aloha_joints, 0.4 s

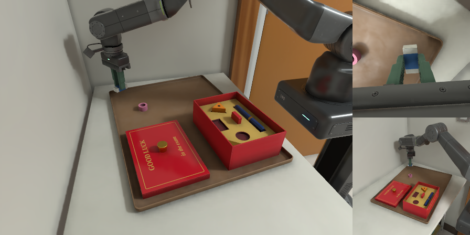R joints 14 73 33 0 74 -51, 754 -241 61, 0 0 -100, 59 -80 0, 23. Torso joints 434. Base. Camera 670 538 433, -14 -81 -58, -98 18 -2
[0.245, 1.266, 0.576, 0.002, 1.297, -0.881, 0.20, 0.434, 0.000, 0.000, 0.000]

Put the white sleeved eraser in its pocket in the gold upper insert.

[0.171, 1.032, 0.948, 0.003, 1.157, -1.059, 0.16, 0.434, 0.000, 0.000, 0.000]
